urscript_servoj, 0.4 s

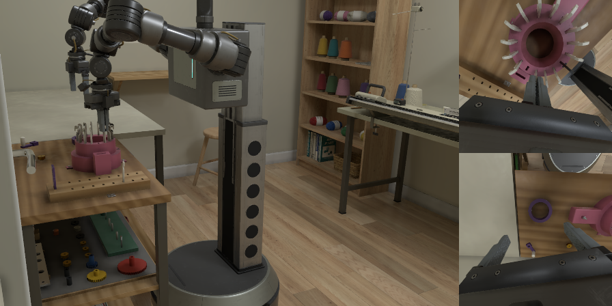R joints 130 44 -126 120 -71 21 146, 458 -328 220, 0 0 -100, -24 97 0, 110. L joints 110 8 -109 109 -68 13 -58, 455 55 147, 0 0 -100, -93 -36 0, 3. Torso joints 682. Base. Camera 807 1631 531, -45 -85 -29, -88 47 2
servoj([2.2745, 0.7673, -2.2042, 2.0864, -1.2363, 0.3662, 2.5560]) # right
rq_move(0) # right
servoj([1.9164, 0.1333, -1.8978, 1.9102, -1.1928, 0.2307, -1.0082]) # left
rq_move(248) # left
set_torso([0.682])
set_base([0.000, 0.000, 0.0000])

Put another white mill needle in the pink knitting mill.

servoj([1.9138, 0.1331, -1.8991, 1.9098, -1.1921, 0.2279, -1.0088]) # left
rq_move(213) # left
set_base([0.000, 0.000, -0.0004])
